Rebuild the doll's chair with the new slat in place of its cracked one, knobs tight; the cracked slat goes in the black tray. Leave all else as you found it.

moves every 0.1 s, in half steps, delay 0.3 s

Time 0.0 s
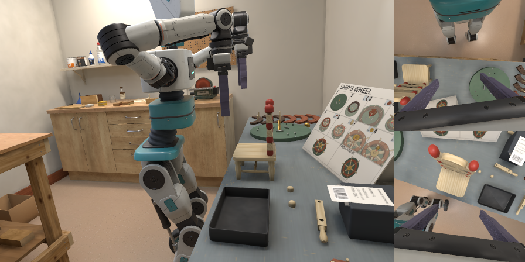C515 R519542452500600500492500400128e452487419 L546532530500600500508500600128e544478603

hold
B500500497
B500500490
B500500481
L499500498 B500500471
R499500498 B500500461
B500500452
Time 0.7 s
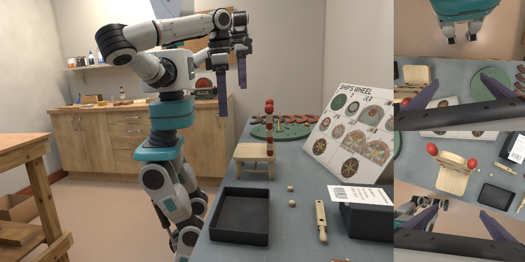C515 R517542451500600500490500400128e451487419 L545532528500600500510500600128e544478602

R497500499 B500500445
L499500498 B500500438
B500500432
B500500428
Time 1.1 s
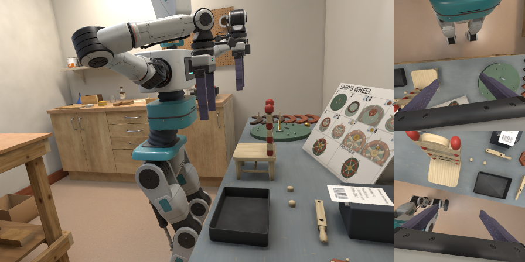C515 R503542443500600500477500403128e435487421 L541532516500600500522500597128e549478592

B500500425
B500500422
B500500420
B500500421
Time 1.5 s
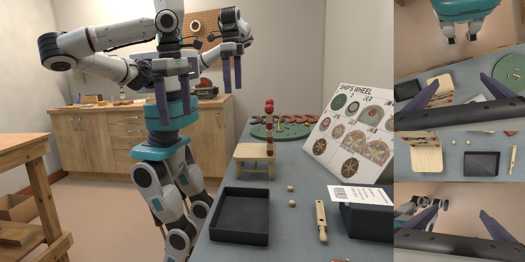C515 R478542436500600500457500409128e408487428 L531532499500600500542500591128e555478572

B500500422
B500500425
B500500429
B500500434
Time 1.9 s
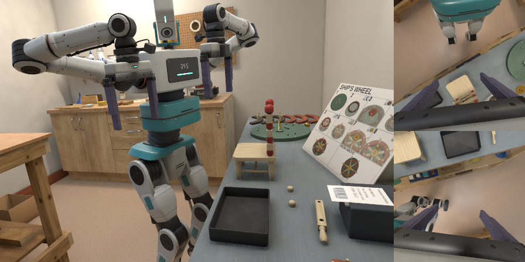C515 R449542434500600500437500422128e379487443 L515532483500600500563500578128e556478547

B500500440
B500500447
B500500455
B500500463
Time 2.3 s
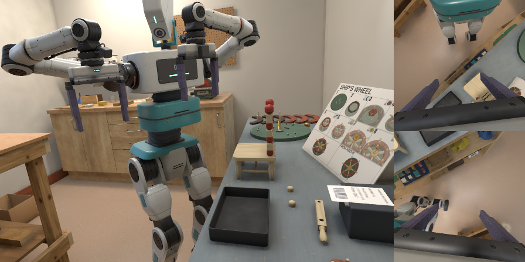C515 R424542438500600500422500438128e357487463 L499532471500600500578500562128e552478525

B500500473
R502500499 L503500501 B500500482
hold
R502500499 B507500499
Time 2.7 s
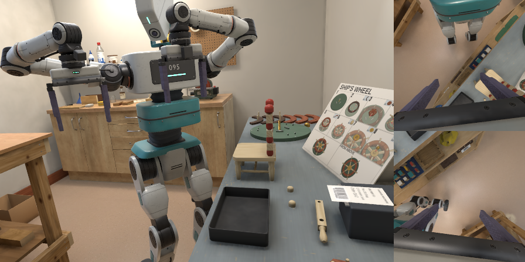C515 R409542443500600500414500448128e344487478 L487532467500600500586500552128e547478512

B521500501
B534500500
B538500500
B530500500
